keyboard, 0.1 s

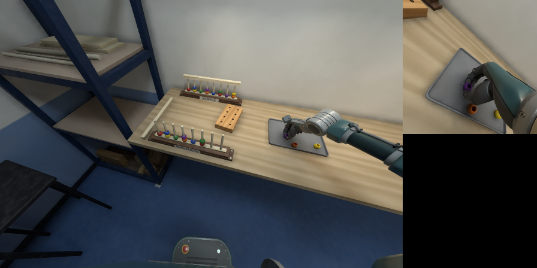R 428 517 431, 0 100 0, 28 -1 96, 15, tips 15 32 124, 24 63 125, 6 62 125, -10 40 64, -21 39 58. Base. Camera 1423, 0 76 65, 100 0 0

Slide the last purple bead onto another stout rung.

> a12 r11 s2 x15 ring 0 0 -2 little 0 0 -1
